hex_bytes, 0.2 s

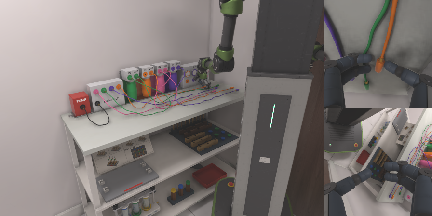R 675 441 1224, -64 77 7, -76 -64 12, 22, tips 0 -20 129, 12 19 131, -12 19 130. L 318 588 1712, 26 96 9, -45 4 89, 21, tips 0 20 130, 12 -18 130, -12 -19 130. Base. Camera 591, -1 40 92, 100 4 0

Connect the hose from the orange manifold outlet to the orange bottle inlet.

800800800800800800D3E800800800800800800800800800800800800800800800E898007E07FF80081C7FF800821800800800800
